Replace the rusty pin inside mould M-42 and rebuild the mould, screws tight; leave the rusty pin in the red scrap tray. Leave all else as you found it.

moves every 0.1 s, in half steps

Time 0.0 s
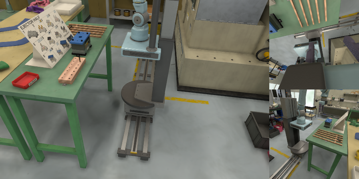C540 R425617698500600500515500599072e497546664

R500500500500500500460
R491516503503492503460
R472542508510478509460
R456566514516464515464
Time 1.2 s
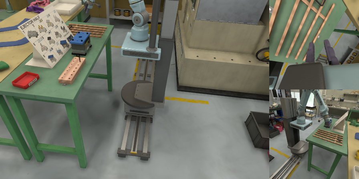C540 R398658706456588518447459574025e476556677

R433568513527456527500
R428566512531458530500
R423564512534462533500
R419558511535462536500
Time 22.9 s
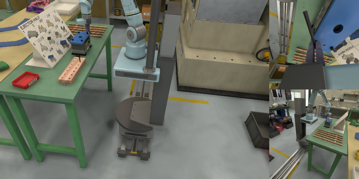C540 R417662617498600502414499449005e475553607

R505498506499468498500
R506498508501462498500
R504500507501462498500
R504500507501462498500
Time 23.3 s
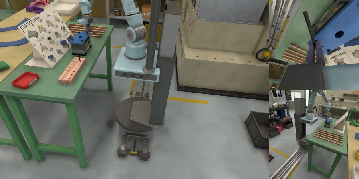C540 R418662619499600500433500426005e476553609

R504500507500464500500
R503500505500478500500
hold
hold
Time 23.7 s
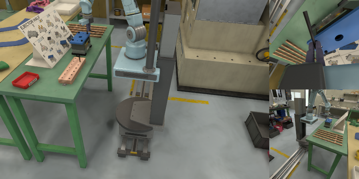C540 R418662619499600500444500417005e477553611

R502494501
R501486498500502500500
R497480489500518500500
R493478475496536499500
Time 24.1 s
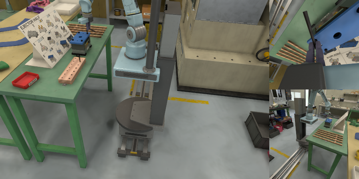C540 R418659618500600500436500423005e478553609

R487484461494554500500
R485492454494566500500
R483496451492570500500
R484496449492572500500
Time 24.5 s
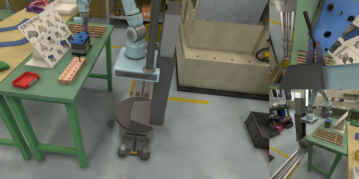C540 R414657607499600495407497463005e476552604

R486496450492570500500
R484496449492570500500
R483496451494572500500
R483496451494570500500
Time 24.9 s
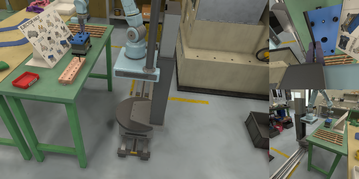C540 R411656596495599491401497516005e475551598

R483496451492570500500
R483496453492570500500
R484496456492564498500
R487498465494550498500
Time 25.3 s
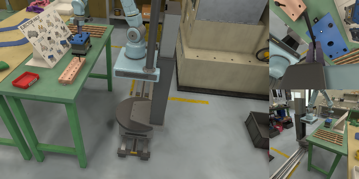C540 R407655587491599489421500561005e473550593

R493498481498530499500
hold
hold
hold
hold
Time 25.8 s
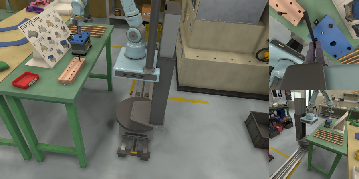C540 R407655585490599489426500568005e473550591

hold
hold
R499500502
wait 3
R502512499
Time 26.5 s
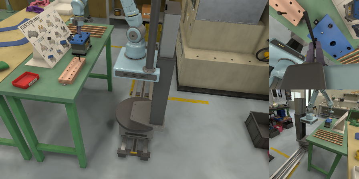C540 R407655585490599489426500567005e473550591

R503522497501500498500
R502524499
R500518500
R500512500
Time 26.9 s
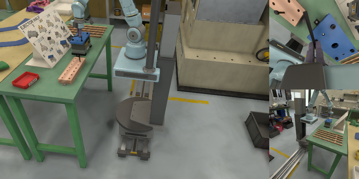C540 R407660585491599490426501567005e470552592

R500508500
hold
hold
R500504500498498499500
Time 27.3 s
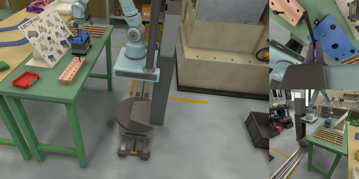C540 R407660585491599490426500567005e470552592

R502504501498496499500
R504504501
R503504503
R501502502500498500500
